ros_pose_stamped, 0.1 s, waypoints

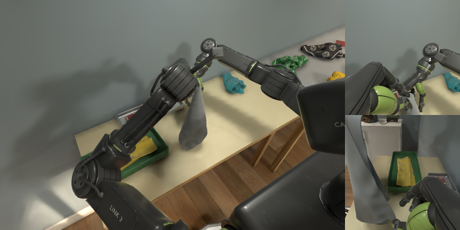R 535 -103 939, -56 15 -82, 25 97 1, 14, tips 15 26 124, 15 68 125, 6 43 74, -10 40 66, -21 39 60. L 476 -53 1109, 13 -58 -81, -98 6 -20, 0, tips 11 -41 125, 19 -50 125, 6 -45 62, -10 -43 56, -22 -42 51. Base. Camera 53 259 1515, 59 -32 -74, -50 -87 -2
right_pose: {position: {x: 0.5349, y: -0.1028, z: 0.9394}, orientation: {x: -0.117, y: -0.946, z: -0.041, w: 0.301}}
right_gripper: {position: 0.0144}
right_thumb: {thumb_x: 0.0149, thumb_y: 0.0261, thumb_z: 0.1243}
right_index: {index_x: 0.0149, index_y: 0.0678, index_z: 0.1253}
right_middle: {middle_x: 0.0065, middle_y: 0.0432, middle_z: 0.0744}
right_ring: {ring_x: -0.0098, ring_y: 0.0402, ring_z: 0.0660}
right_little: {little_x: -0.0214, little_y: 0.0390, little_z: 0.0596}
left_pose: {position: {x: 0.4765, y: -0.0533, z: 1.1089}, orientation: {x: 0.627, y: -0.714, z: 0.274, w: 0.149}}
left_gripper: {position: 0.0000}
left_thumb: {thumb_x: 0.0112, thumb_y: -0.0411, thumb_z: 0.1247}
left_index: {index_x: 0.0191, index_y: -0.0498, index_z: 0.1253}
left_middle: {middle_x: 0.0064, middle_y: -0.0450, middle_z: 0.0625}
left_ring: {ring_x: -0.0099, ring_y: -0.0432, ring_z: 0.0559}
left_little: {little_x: -0.0219, little_y: -0.0418, little_z: 0.0510}
base: {forward: 0.0000, left: 0.0000, turn_left: 0.000}

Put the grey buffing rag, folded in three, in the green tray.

right_pose: {position: {x: 0.5310, y: -0.1024, z: 0.9336}, orientation: {x: -0.122, y: -0.943, z: -0.044, w: 0.305}}
right_gripper: {position: 0.0146}
right_thumb: {thumb_x: 0.0150, thumb_y: 0.0258, thumb_z: 0.1243}
right_index: {index_x: 0.0147, index_y: 0.0676, index_z: 0.1253}
right_middle: {middle_x: 0.0063, middle_y: 0.0439, middle_z: 0.0741}
right_ring: {ring_x: -0.0097, ring_y: 0.0402, ring_z: 0.0660}
right_little: {little_x: -0.0213, little_y: 0.0390, little_z: 0.0602}
left_pose: {position: {x: 0.4767, y: -0.0539, z: 1.1089}, orientation: {x: 0.625, y: -0.715, z: 0.275, w: 0.150}}
left_thumb: {thumb_x: 0.0165, thumb_y: -0.0557, thumb_z: 0.1198}
left_index: {index_x: 0.0196, index_y: -0.0352, index_z: 0.1190}
left_middle: {middle_x: 0.0064, middle_y: -0.0448, middle_z: 0.0631}
left_ring: {ring_x: -0.0103, ring_y: -0.0428, ring_z: 0.0554}
left_little: {little_x: -0.0214, little_y: -0.0415, little_z: 0.0515}
base: {forward: 0.0001, left: -0.0005, turn_left: 0.000}
